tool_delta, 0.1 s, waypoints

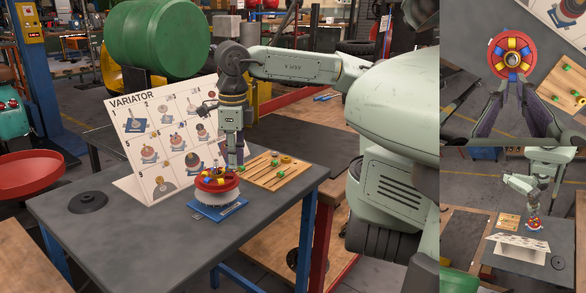R 24 365 730, 1 100 1, 22 -1 98, 14. Camera 500, -1 41 91, 100 3 0

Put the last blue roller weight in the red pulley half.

R500500506501500499486
